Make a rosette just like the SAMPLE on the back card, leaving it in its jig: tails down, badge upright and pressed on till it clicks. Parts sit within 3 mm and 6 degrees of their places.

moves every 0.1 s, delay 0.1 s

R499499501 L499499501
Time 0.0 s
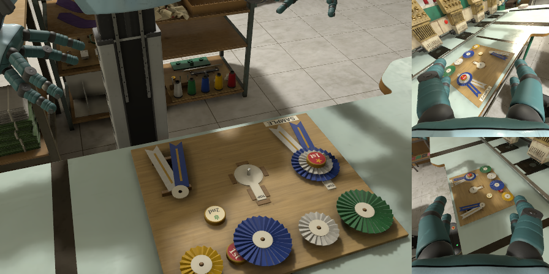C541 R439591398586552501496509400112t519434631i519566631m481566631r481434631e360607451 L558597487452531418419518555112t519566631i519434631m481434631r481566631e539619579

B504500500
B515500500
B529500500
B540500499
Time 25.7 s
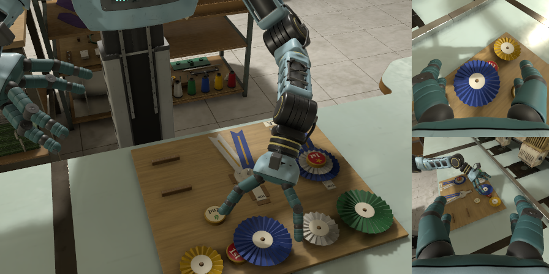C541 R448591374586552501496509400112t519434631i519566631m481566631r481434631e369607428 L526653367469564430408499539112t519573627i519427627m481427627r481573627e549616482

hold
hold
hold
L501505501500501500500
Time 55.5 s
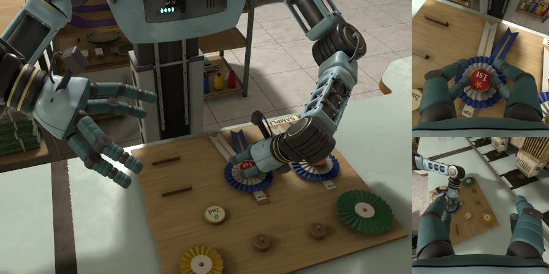C541 R475591358586552501496509400112t519434631i519566631m481566631r481434631e397607412 L523660417456574551576500565050t519534632i519468632m481472631r481527631e576611460

L500499501m500505498r500494497
Lm500502499r500497499
Lm500499500r500501500
Lm500495501r500504501
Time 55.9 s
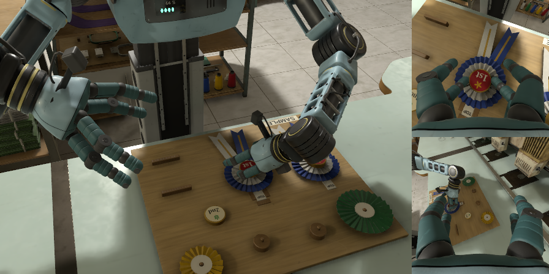C541 R475591358586552501496509400112t519434631i519566631m481566631r481434631e397607412 L523660417456574551576500565077t519547631i519454631m481471631r481529630e575611460

Lm500492501r500507501
Lm500488501r500510501
Lm500487500r500514501
Lm500489500r500512500
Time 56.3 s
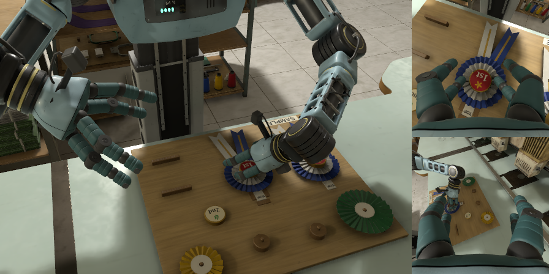C541 R475591358586552501496509400112t519434631i519566631m481566631r481434631e397607412 L523660417456574551576500565078t519547631i519453631m481462632r481536631e575611460

Lr500509500
hold
hold
hold
L501496502t500498500i500502500m500501500r500499500
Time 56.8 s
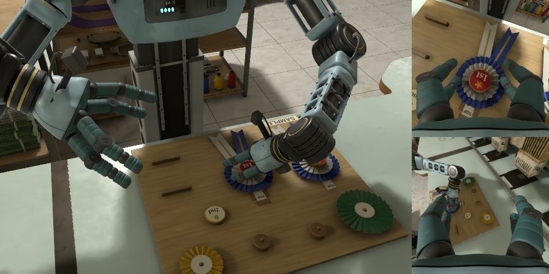C541 R475591358586552501496509400112t519434631i519566631m481566631r481434631e397607412 L523660417456574551576500565078t519547631i519453631m481454632r481546631e575611460

L501494502t500495500i500505500m500504500r500496500
L501491502
L501491502t500495500i500505500r500496500
Lt500495500i500505500m500504500r500496500
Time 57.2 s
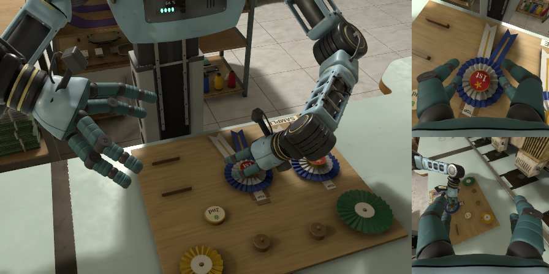C541 R475591358586552501496509400112t519434631i519566631m481566631r481434631e397607412 L523658417456574551576500565070t519543631i519457631m481457632r481544631e576611460

Lt500495500i500505500r500496500
Lt500495500i500505500m500504500r500496500
Lt500495500i500505500m500504500r500496500
Lt500495500i500505500m500504500r500496500
